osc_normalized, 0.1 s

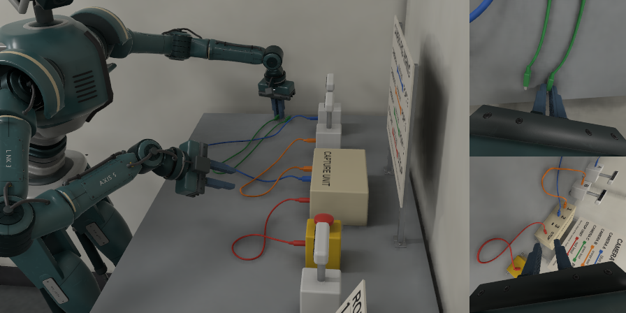R 468 -133 983, 72 51 -47, -3 70 71, 26. L 508 553 865, 6 19 -98, -94 34 1, 8. Base. Camera 704 -1265 1587, -17 89 -43, 98 17 -5

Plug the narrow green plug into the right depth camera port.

[0.001, 0.010, -0.005, 0.000, 0.000, 0.000, 0.53, 0.000, -0.077, 0.079, -0.007, -0.026, -0.035, 1.00, 0.000, 0.000, 0.000]
